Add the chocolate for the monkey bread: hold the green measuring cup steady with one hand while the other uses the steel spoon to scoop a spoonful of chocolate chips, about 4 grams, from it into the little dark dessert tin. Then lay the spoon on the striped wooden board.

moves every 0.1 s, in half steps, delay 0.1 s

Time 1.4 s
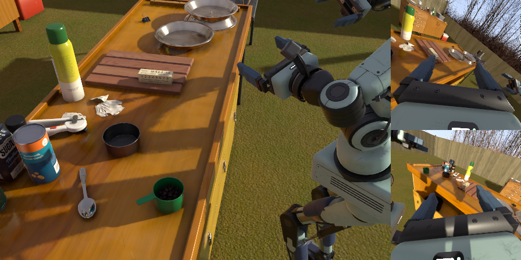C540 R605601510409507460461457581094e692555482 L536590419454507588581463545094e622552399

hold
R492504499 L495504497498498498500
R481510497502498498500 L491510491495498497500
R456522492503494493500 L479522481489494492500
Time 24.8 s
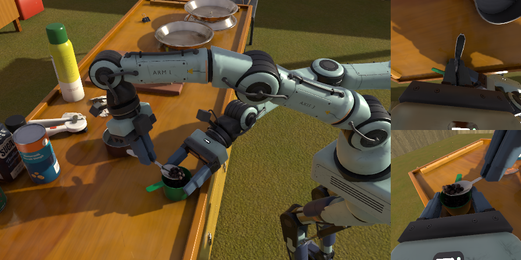C540 R489649378431533436432500573068e593628455 L474643390529594483562495579010e532595402

hold
hold
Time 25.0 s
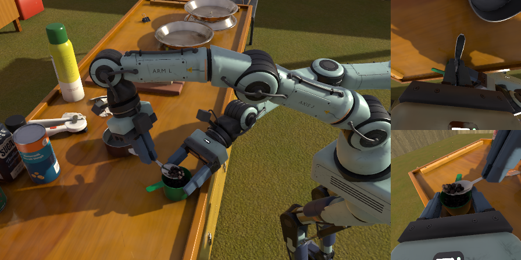C540 R489649378431533436432500573068e593628455 L475643390529594482563495578010e532595403

hold
hold
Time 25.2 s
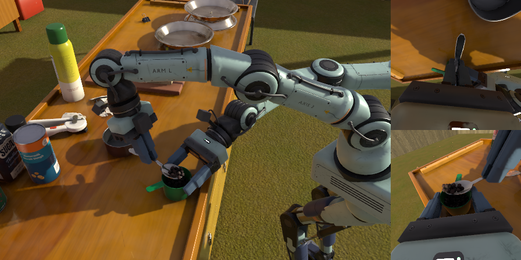C540 R489649378431533436432500573068e593628455 L475643390530594482563495578010e532595403

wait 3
L500496500503500504500
L500494502505500507500
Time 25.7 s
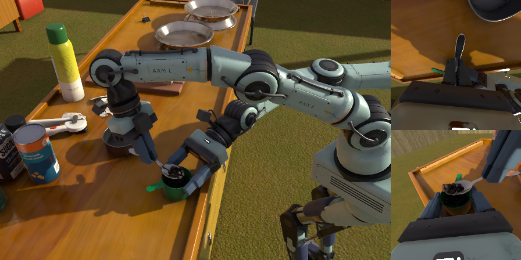C540 R489649378431533436432500573068e593628455 L475643390530594482563495578010e532594403

L498488502512500516500
L496484503519500521500
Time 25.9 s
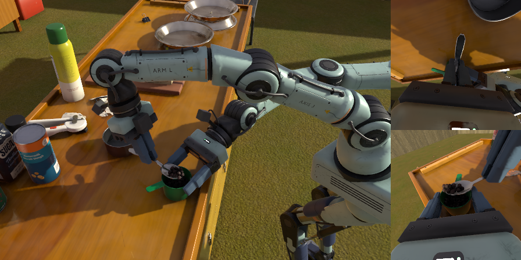C540 R489649378431533436432500573068e593628455 L475643390527595484563496577010e534591402

L496478501524500529500
L496476501527500534500
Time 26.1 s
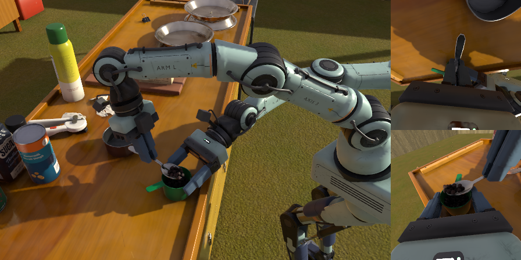C540 R489649378431533436432500573068e593628455 L474642390522597488563495577010e537586400

L500474500528498536500
L502472500530498538500
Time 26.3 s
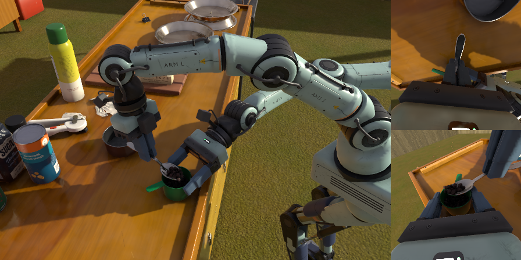C540 R489649378431533436432500573068e593628455 L474639390510599497564496577010e543579398

L506474497527498534500
L505476495527500532500
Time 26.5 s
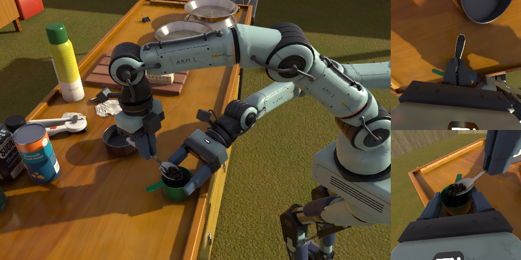C540 R489649378431533436432500573068e593628455 L474638390503600503564496577010e548574396

L505482495520500525500
L503488495515500518500
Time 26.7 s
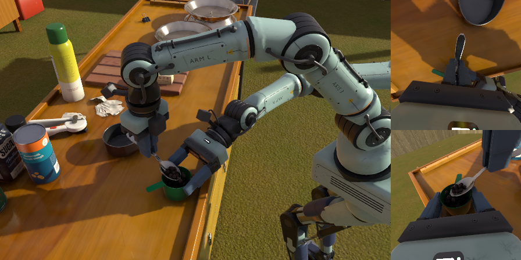C540 R489649378431533436432500573068e593628455 L475636390494599510564496577010e553570395

hold
L500498498505500505500
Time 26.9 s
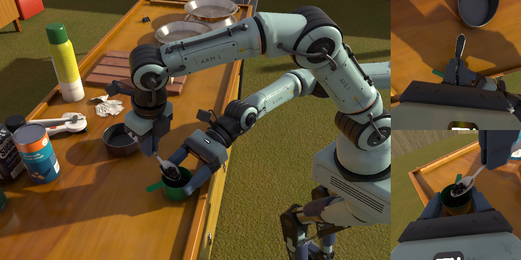C540 R489649378431532436432500573068e593628455 L475635390489598514564496577010e555568395

hold
hold
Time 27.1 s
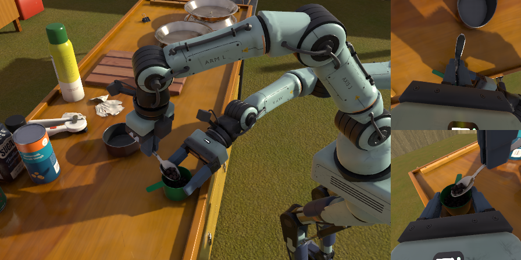C540 R489649377431533436432500573068e593628455 L475635390488598515564496577010e555568395

hold
hold
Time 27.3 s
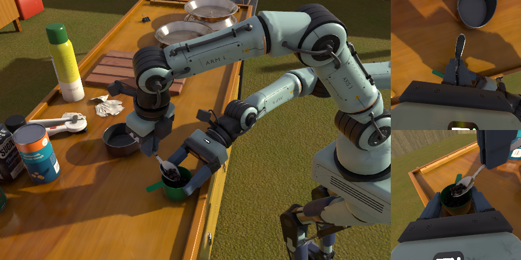C540 R489649377431533436432500573068e593628455 L475635390488598515564496576010e555568395

hold
hold
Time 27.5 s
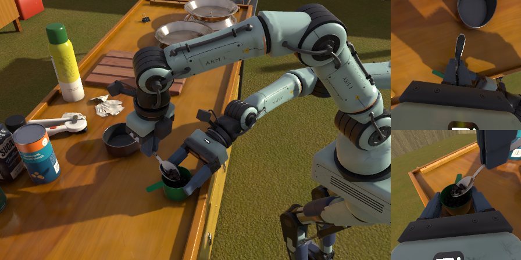C540 R489649377431533436432500573068e593628455 L475635390488598515564496576010e555568395

hold
hold
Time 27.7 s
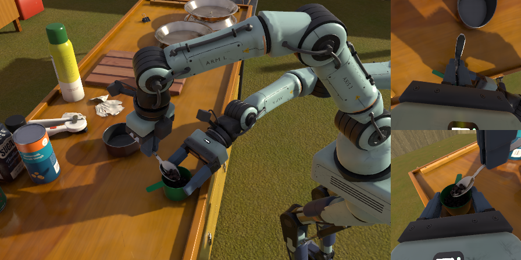C540 R489649377431533436432500573068e593628455 L475635390488598515564496576010e555568395

hold
L500500502497500496500
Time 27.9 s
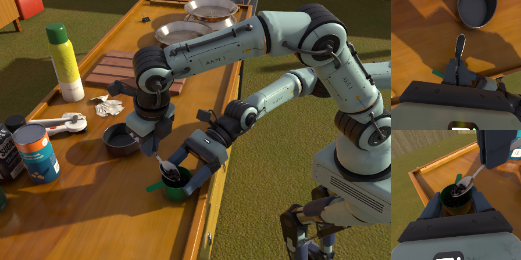C540 R489649377431533436432500573068e593628455 L475635390488598515564496576010e555568395

L500502502495502493500
L499504504488502488500
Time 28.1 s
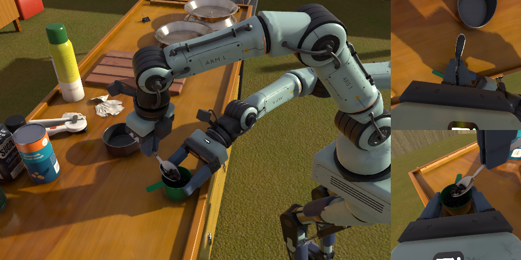C540 R489649377431533436432500573068e593628455 L475635390489598515564496576010e554568395

L497508507483504482500
L496512511476506475500
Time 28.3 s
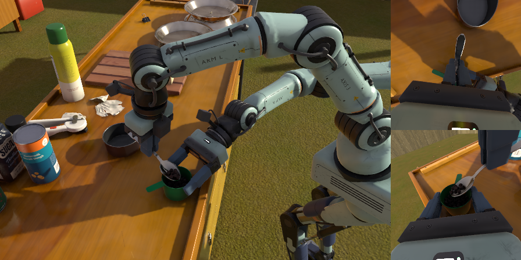C540 R489649377431533436432500573068e593628455 L475635390493599511565496576010e552570395

L496516513473508470500
L498516512469510466500
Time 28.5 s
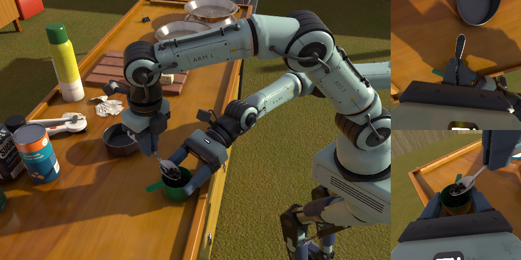C540 R489649378431533436432500573068e593628455 L474637391501600504566496575010e548573396

L498516514469512466500
L497510523471518470500
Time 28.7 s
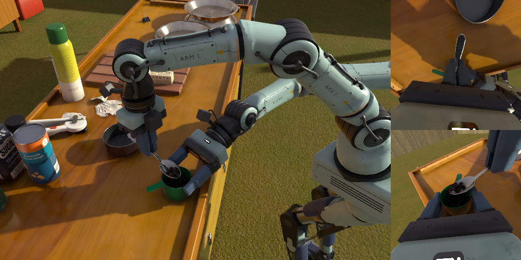C540 R489649377431533436432500573068e593628455 L474638392510599496568496573010e543578399

L495506533474524475500
L491498546479532483500
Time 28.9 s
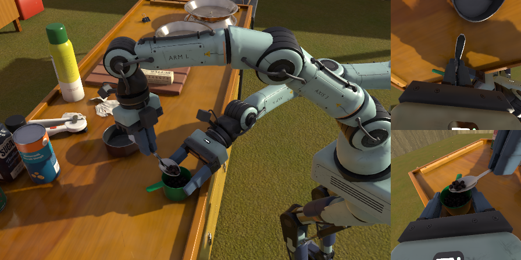C540 R489649377431533436432500573068e593628455 L474639395518597486573496568010e539583401

L488492556484538488500
L486488567491544493500
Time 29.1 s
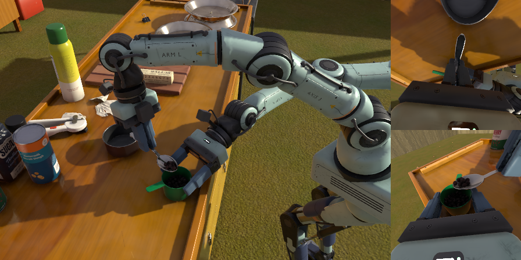C540 R489649378431533436432500573068e593628455 L473638398519596481578497563010e536587405

L484488571495548497500
L484490573498552498500
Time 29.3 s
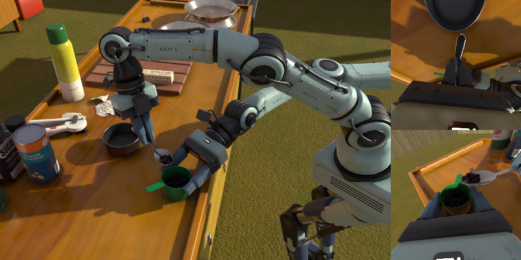C540 R489649378431533436432500573068e593628455 L472637403518596477585497553010e535588409

L484492571498552498500
L484496569496552499500
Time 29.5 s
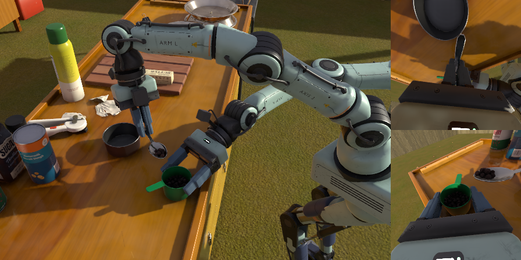C540 R489649378431533436432500573068e593628455 L471637409515596474591496540010e535588412

L484498567496552499500
L483502563496552501500
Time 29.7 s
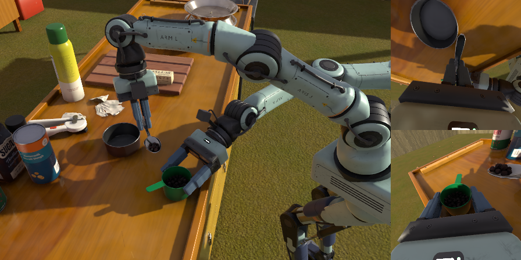C540 R489649378431533436432500573068e593628455 L469636414512595471596496527010e535589415

L483504561498552500500e500506524
L480510557498552500500e499508522
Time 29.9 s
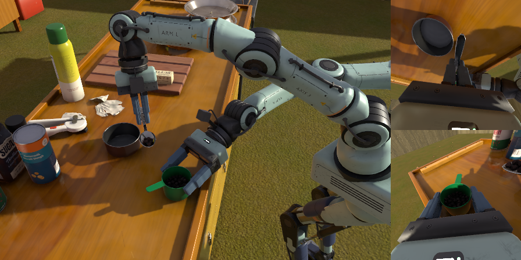C540 R489649378431532436432500573068e593628455 L468636419507595469599497514010e536589417

L478512556498552498500e497512523
L477518552498550498500e498508525
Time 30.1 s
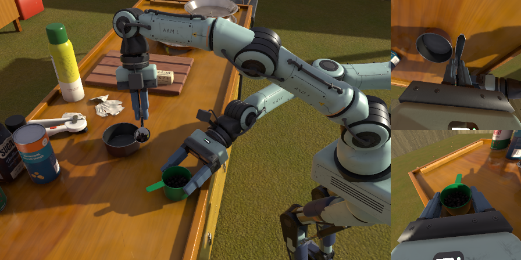C540 R489649377431533436432500573068e593628455 L466637423503595468600496500010e535590419

L477520552498550500500e499504520
L480524545498548500500e502500514
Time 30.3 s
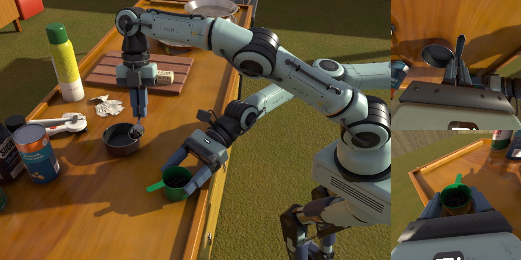C540 R489649378431533436432500573068e593628455 L464639428498594467598496483010e535590421

L482524543502546500500e503500508
L485518537510536501500
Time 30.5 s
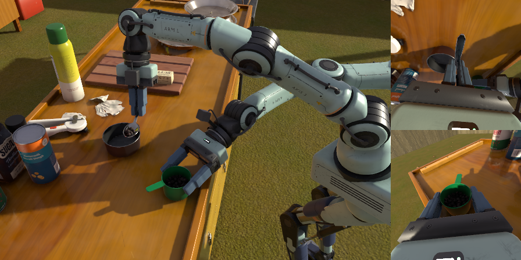C540 R489649377431533436432500573068e593628455 L463641431494595468596496471010e535590422

L487512532520526499500
L487504524530514498500
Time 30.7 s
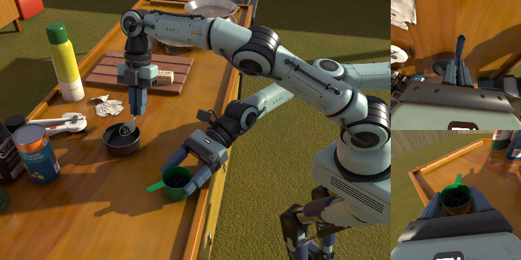C540 R489649378431533436432500573068e593628455 L462642433493596471594497465010e535590421

L490494518540506496500
L492486511546498495500
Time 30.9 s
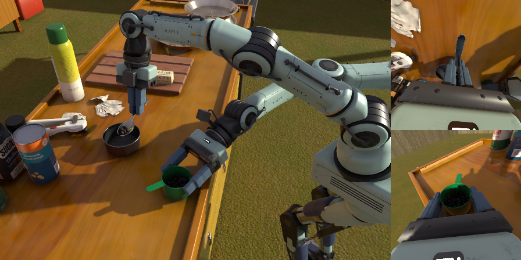C540 R489649378431532436432500573068e593628455 L461642435493598480593499463010e535590419

L493484509550494497500
L495482505550492497500
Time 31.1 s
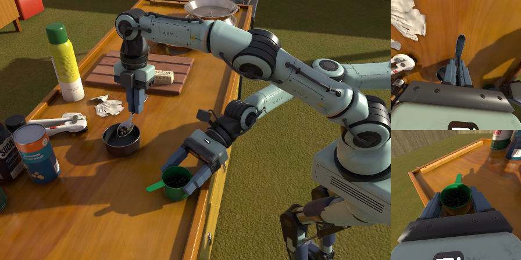C540 R489649378431532436432500573068e593628455 L461641436494600493593503464010e535590416

L496480501550492497500
L497480496550492497500
